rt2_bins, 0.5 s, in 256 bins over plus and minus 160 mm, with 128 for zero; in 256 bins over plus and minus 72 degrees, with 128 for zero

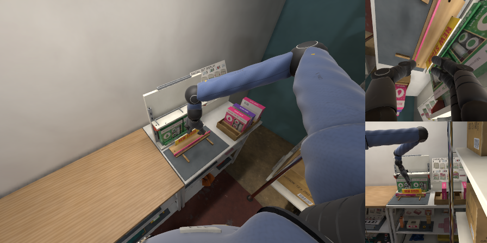R 710 -224 1037, 31 -14 -94, 69 71 12, 36, tips 0 -36 177, 15 22 178, -15 23 178. Base. Camera 136 -24 1749, 68 -14 -72, -20 -98 0

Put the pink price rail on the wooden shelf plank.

0 126 128 80 123 131 97 226 128 135 127 128 127 128 128 125 128 128 128 128
